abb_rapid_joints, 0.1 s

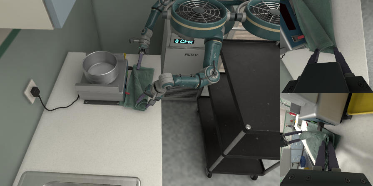R joints 88 -10 -133 60 -129 -14 127, 397 205 937, 19 85 -50, 18 -53 -83, 6. L joints 6 66 15 80 74 -82 -118, 357 478 955, 43 -10 -90, -87 20 -45, 44. Torso joints 583. Camera 338 1072 1796, 4 -62 -79, -100 -5 0
T_ROB_R: MoveAbsJ [88.0,-9.8,-133.3,60.4,-129.0,-14.1,127.0], vmax, fine, tool0;
T_ROB_R: g_MoveTo 5.9;
T_ROB_L: MoveAbsJ [6.5,65.5,14.7,79.8,73.7,-81.7,-118.1], vmax, fine, tool0;
T_ROB_L: g_MoveTo 43.9;
Set_torso [583.0];

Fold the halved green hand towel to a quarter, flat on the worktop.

T_ROB_R: MoveAbsJ [88.1,-9.8,-133.4,60.5,-128.9,-14.1,127.1], vmax, fine, tool0;
T_ROB_R: g_MoveTo 6.9;
T_ROB_L: MoveAbsJ [9.0,65.5,12.3,78.7,73.5,-81.6,-118.1], vmax, fine, tool0;
